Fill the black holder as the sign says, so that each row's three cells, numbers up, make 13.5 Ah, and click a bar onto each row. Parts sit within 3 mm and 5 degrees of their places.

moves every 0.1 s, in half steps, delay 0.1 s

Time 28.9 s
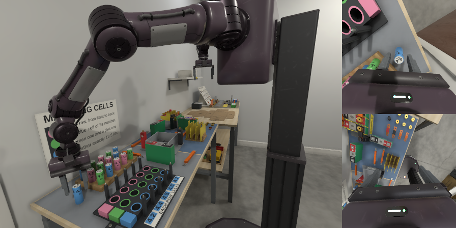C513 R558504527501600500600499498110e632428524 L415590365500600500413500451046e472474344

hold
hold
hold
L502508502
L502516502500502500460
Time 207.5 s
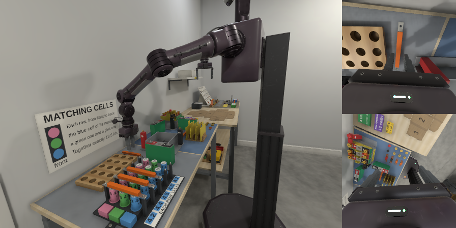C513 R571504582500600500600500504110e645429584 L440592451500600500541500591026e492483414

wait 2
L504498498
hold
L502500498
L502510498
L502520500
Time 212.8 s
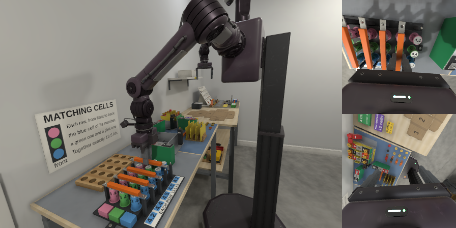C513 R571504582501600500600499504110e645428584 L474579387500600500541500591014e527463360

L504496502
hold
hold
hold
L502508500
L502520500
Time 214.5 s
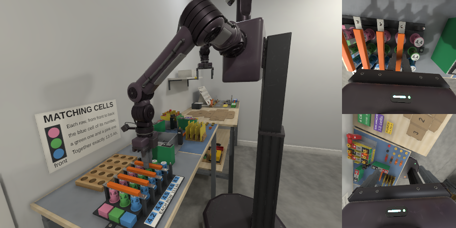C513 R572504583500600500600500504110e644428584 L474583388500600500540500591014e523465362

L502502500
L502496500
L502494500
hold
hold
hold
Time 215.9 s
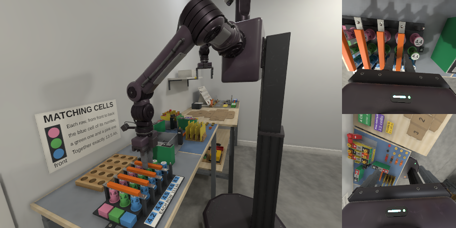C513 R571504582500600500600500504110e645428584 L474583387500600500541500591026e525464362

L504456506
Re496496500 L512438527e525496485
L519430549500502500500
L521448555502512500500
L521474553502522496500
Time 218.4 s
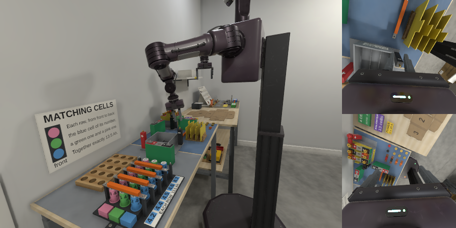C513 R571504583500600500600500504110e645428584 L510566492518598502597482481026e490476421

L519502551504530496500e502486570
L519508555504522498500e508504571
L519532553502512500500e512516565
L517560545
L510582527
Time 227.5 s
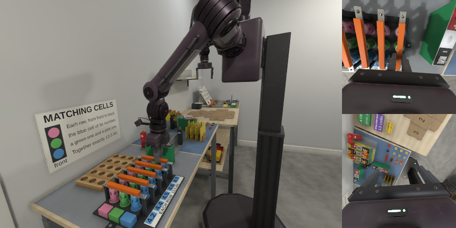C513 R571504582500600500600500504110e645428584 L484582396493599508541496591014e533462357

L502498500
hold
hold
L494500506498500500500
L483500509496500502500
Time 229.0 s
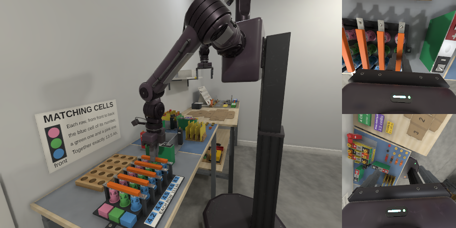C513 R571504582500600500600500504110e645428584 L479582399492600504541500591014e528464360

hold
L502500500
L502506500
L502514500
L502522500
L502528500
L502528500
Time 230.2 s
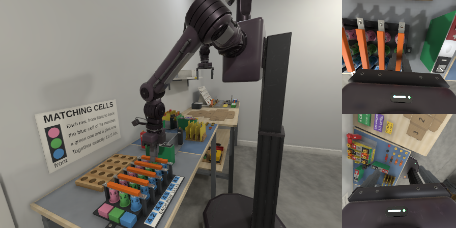C513 R572504583500600500600500504110e644428584 L479583399491600503541500591014e527464360

L502496500
L502494502
hold
hold
hold
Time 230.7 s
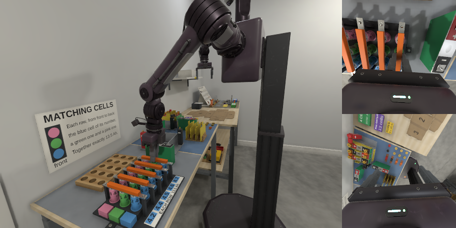C513 R571504582501600500600499504110e645428584 L479583399492600504541500591014e528464360

L502494502500500500512
hold
hold
hold
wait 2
L502498498
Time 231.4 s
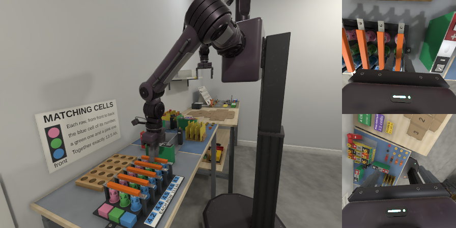C513 R571504582500600500600500504110e645428584 L479582399492600504541500591026e528464360

L502484498
L502464498500500500540
L504438500498500498540e529498484
L506420500498500496540e531502486
L504412498496500492500
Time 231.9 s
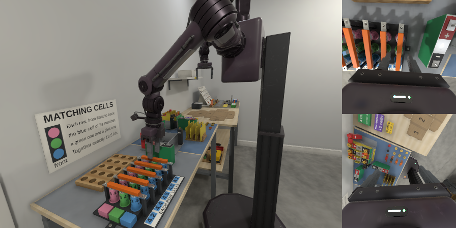C513 R571504582501600500600499504110e645428584 L479575399493600503541500591054e532463357

L504418498495500490500
L504436500496500492500
L504456500496500494500
L504478500
L502494500500500498500
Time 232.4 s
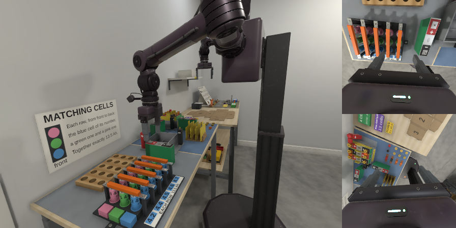C513 R571504582500600500600500504110e645428584 L480555398499600500541500591080e536463356

hold
hold
hold
L504498500
hold
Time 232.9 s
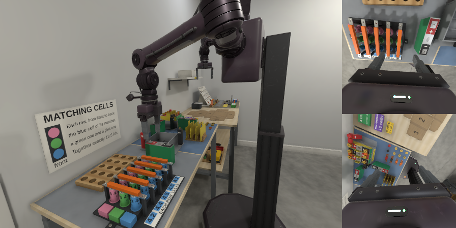C513 R571504582500600500600500504110e645428584 L480555398500600500541500591080e535463356

hold
hold
hold
hold
hold
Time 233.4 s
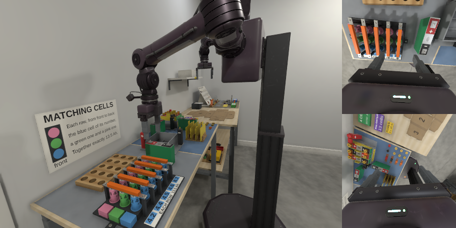C513 R571504582500600500600500504110e645428584 L480555398500600500541500591080e536463356

done
